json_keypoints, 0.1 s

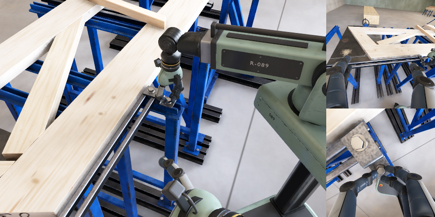R 338 -491 57, 0 0 -100, -96 -27 0, 11, tips 0 -15 145, 12 19 147, -12 7 143. L 586 -43 346, 45 -76 -48, -84 -54 5, 126, tips 0 75 145, 12 -74 147, -12 -74 147. Camera 634 165 782, -26 -63 -73, -93 37 1
{"right": {"points": [338.0, -490.7, 177.3, 352.4, -486.6, 57.3, 322.8, -495.0, 57.4], "thumb": [0.0, -15.2, 145.1], "index": [11.5, 18.5, 147.0], "middle": [-11.5, 6.7, 143.2]}, "left": {"points": [532.4, 47.6, 402.7, 524.8, -82.2, 349.6, 647.9, -3.9, 341.6], "thumb": [0.0, 75.2, 145.4], "index": [11.5, -74.1, 146.5], "middle": [-11.5, -74.1, 146.5]}}

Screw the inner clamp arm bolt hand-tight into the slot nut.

{"right": {"points": [335.1, -492.3, 177.5, 347.0, -480.7, 57.4, 322.6, -504.2, 57.5], "thumb": [0.0, -16.3, 145.0], "index": [11.5, 19.4, 147.0], "middle": [-11.5, 10.6, 143.6]}, "left": {"points": [532.3, 47.7, 402.7, 524.7, -82.1, 349.6, 647.8, -3.9, 341.7]}}
